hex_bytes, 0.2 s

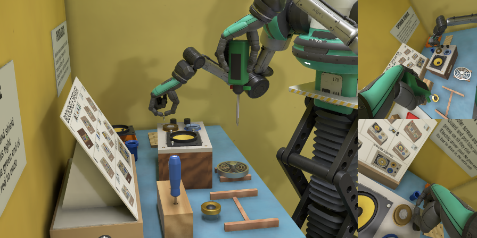R -59 422 1388, 0 100 0, -100 0 0, 0, tips 18 36 106, 19 54 108, 7 44 64, -10 42 58, -21 41 52. L 146 198 1068, 0 100 0, 87 0 -49, 36, tips 16 -21 124, 21 -71 126, 4 -71 125, -12 -68 122, -28 -66 109. Base. Camera 593, 0 30 96, 100 2 0

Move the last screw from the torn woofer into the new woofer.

9F96E27857F27F16B9FFF800800800800800800800800800800800800800800800800800800800800800C95800800800800800800800800800800800800800800800800800800
